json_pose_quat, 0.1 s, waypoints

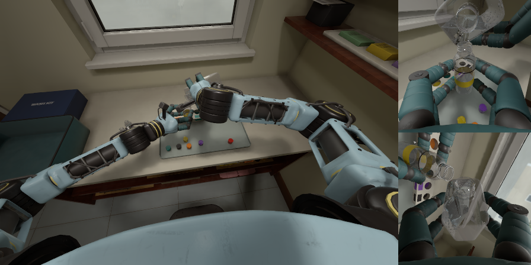R 520 -61 280, 86 7 -51, 46 33 82, 50, tips 19 -33 131, 19 33 131, -19 33 131, -19 -33 131. L 490 -13 202, 62 -74 -26, -76 -65 1, 25, tips 18 20 130, 19 -21 131, -19 -21 130, -19 21 131. Base. Head -8 56. Camera 124 -10 603, 55 -8 -83, -14 -99 0
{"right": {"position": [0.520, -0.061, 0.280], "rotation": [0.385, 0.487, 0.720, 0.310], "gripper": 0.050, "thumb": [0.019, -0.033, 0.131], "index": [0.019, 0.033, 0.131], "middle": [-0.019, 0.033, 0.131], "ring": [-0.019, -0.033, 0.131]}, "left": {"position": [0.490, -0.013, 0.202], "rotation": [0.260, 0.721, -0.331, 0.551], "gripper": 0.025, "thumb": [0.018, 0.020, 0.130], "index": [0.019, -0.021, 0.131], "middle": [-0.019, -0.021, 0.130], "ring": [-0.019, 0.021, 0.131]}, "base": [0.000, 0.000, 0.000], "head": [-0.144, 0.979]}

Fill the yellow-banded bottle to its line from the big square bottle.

{"right": {"position": [0.520, -0.062, 0.280], "rotation": [0.389, 0.484, 0.721, 0.308], "gripper": 0.035, "thumb": [0.019, -0.014, 0.127], "index": [0.019, 0.006, 0.123], "middle": [-0.019, 0.005, 0.123], "ring": [-0.019, -0.005, 0.123]}, "left": {"gripper": 0.011, "thumb": [0.018, 0.007, 0.126], "index": [0.019, 0.004, 0.119], "middle": [-0.019, 0.003, 0.121], "ring": [-0.019, -0.005, 0.119]}, "head": [-0.150, 0.974]}
